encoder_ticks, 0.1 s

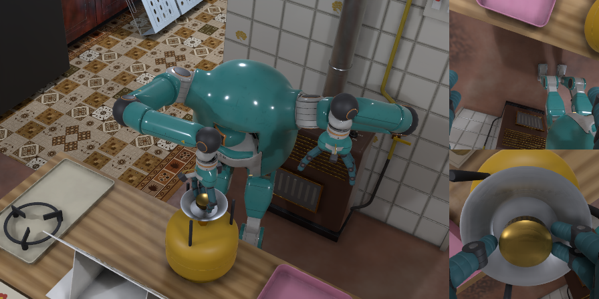R joints 125 42 -72 87 106 -98 -145, 489 -12 286, 0 0 -100, -77 -63 0, 54, tips 0 -36 145, 12 35 147, -12 35 147. L joints 137 93 -74 104 -58 115 -41, 394 319 417, 0 0 -100, 0 -100 0, 126, tips 0 75 145, 12 -74 147, -12 -74 147. Torso joints 413. Base. Camera 1617 259 1524, -73 -15 -66, -25 96 7
3467,2530,1231,3040,3254,929,398,54,0,-36,145,12,35,147,-12,35,147,3611,3106,1202,3231,1385,3360,1580,126,0,75,145,12,-74,147,-12,-74,147,413,0,0,2048

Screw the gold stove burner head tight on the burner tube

3467,2530,1231,3040,3254,929,401,46,0,-31,145,12,30,147,-12,30,147,3611,3106,1202,3231,1385,3360,1580,126,0,75,145,12,-74,147,-12,-74,147,413,0,0,2048
